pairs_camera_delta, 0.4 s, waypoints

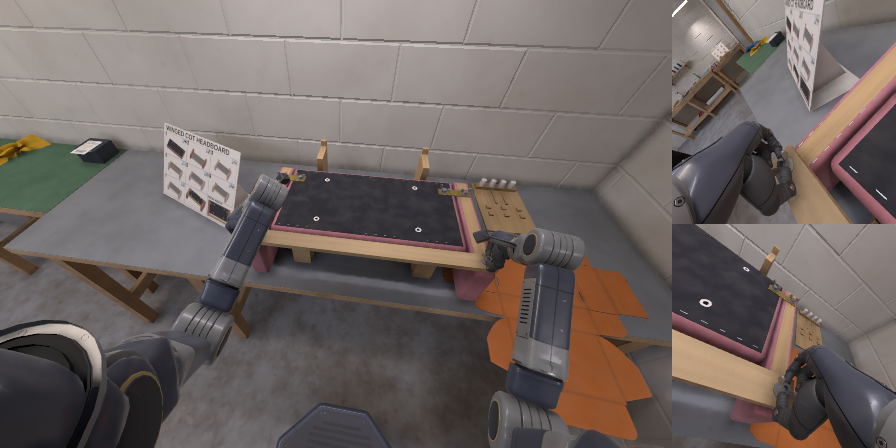R 407 100 674, 0 66 75, 35 -70 62, 4, tips 17 32 107, 18 58 107, 6 45 63, -10 43 56, -22 41 51. L -247 30 742, 0 67 75, 93 28 -25, 3, tips 18 -33 106, 18 -59 108, 6 -44 63, -10 -42 56, -22 -42 51. Base. Camera 740, 0 -67 -75

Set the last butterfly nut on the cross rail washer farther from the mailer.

R: position x=-1 y=+3 z=+1 rotation rx=-0.4 ry=+28.2 rz=+31.6 grip=-4 thumb thumb_x=+0 thumb_y=+3 thumb_z=-1 index index_x=+0 index_y=-5 index_z=-2 middle middle_x=+0 middle_y=+0 middle_z=+0 ring ring_x=+0 ring_y=-1 ring_z=+0 little little_x=+1 little_y=-1 little_z=+1 | L: position x=+0 y=+0 z=+2 rotation rx=+0.2 ry=+27.8 rz=+31.2 grip=-3 thumb thumb_x=+0 thumb_y=-3 thumb_z=-2 index index_x=+1 index_y=+5 index_z=-2 middle middle_x=+0 middle_y=+0 middle_z=+0 ring ring_x=+0 ring_y=+0 ring_z=+0 little little_x=+0 little_y=+0 little_z=+1 | base forward=+0 left=+0 turn_left=+0.0
